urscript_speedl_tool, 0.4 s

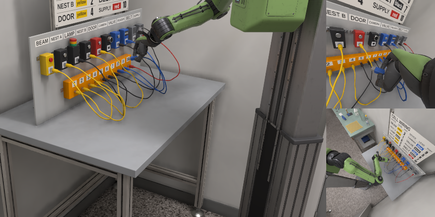R -90 473 1579, -34 94 5, -27 -15 95, 5, tips 18 33 106, 18 60 108, 7 45 63, -10 43 55. Base. Camera 676, 2 40 92, 100 -6 0

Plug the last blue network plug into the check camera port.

speedl(in_tool([0.031, 0.188, 0.045, -0.37, 0.27, 0.90]), a=5)
rq_move(255)
set_thumb([0.002, 0.020, -0.011])
set_index([0.005, -0.018, -0.012])
set_middle([0.000, 0.000, 0.000])
set_ring([0.000, 0.000, 0.000])
set_base([0.000, 0.000, 0.000])
